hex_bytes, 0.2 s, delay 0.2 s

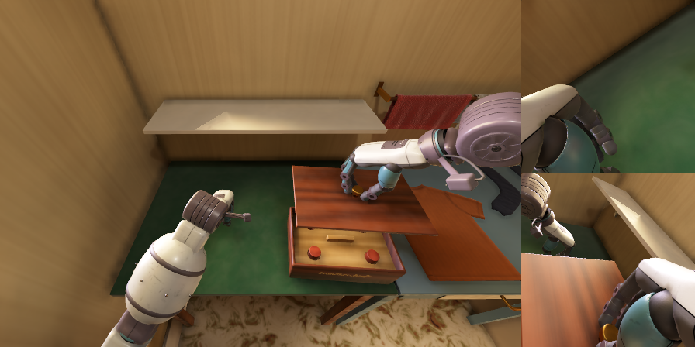R 242 383 316, -1 100 1, -70 -2 71, 18, tips 21 39 153, 31 77 155, 6 76 154. L -118 632 392, -1 100 1, 5 1 -100, 17, tips 21 -39 153, 30 -76 154, 6 -77 154. Base. Head 0 46. Camera 682, 0 72 70, 100 0 0

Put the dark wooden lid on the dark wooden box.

82F795962800800800FA3800800800800800800800800800800800800800800800DB1800800800800800800800800800800800800800800
